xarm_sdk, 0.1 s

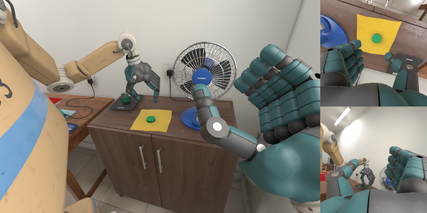R 414 -68 382, 2 83 56, 99 -10 11, 90, tips 0 -60 180, 43 56 183, 14 56 183, -14 56 183, -43 56 183. L 418 414 164, 19 8 -98, -86 50 -13, 69, tips 0 49 180, 43 -46 184, 14 -46 184, -14 -46 184, -43 -46 184. Camera 202 -227 495, 35 78 -52, 89 -45 -9
right.set_servo_cartesian([414.4, -68.0, 382.1, 11.2, -55.3, -105.0])
right.set_gripper_position(488)
right.move_thumb(0.0, -59.8, 180.0)
right.move_index(42.7, 55.8, 183.5)
right.move_middle(14.2, 55.8, 183.5)
right.move_ring(-14.2, 55.8, 183.5)
right.move_little(-42.7, 55.8, 183.5)
left.set_servo_cartesian([417.6, 414.2, 164.1, -172.6, 9.2, -119.0])
left.set_gripper_position(373)
left.move_thumb(0.0, 48.6, 180.2)
left.move_index(42.7, -45.8, 183.8)
left.move_middle(14.2, -45.8, 183.8)
left.move_ring(-14.2, -45.8, 183.8)
left.move_little(-42.7, -45.8, 183.8)

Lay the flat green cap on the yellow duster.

right.set_servo_cartesian([414.7, -67.9, 382.0, 11.2, -55.4, -105.0])
right.set_gripper_position(489)
right.move_thumb(0.0, -60.1, 180.0)
right.move_index(42.7, 56.3, 183.5)
right.move_middle(14.2, 56.1, 183.5)
right.move_ring(-14.2, 56.3, 183.5)
right.move_little(-42.7, 56.3, 183.5)
left.set_servo_cartesian([418.5, 414.0, 169.1, -172.3, 9.5, -119.0])
left.set_gripper_position(380)
left.move_thumb(0.0, 49.0, 180.4)
left.move_index(42.7, -46.0, 183.9)
left.move_middle(14.2, -46.0, 183.9)
left.move_ring(-14.2, -46.8, 183.9)
left.move_little(-42.7, -46.0, 183.9)
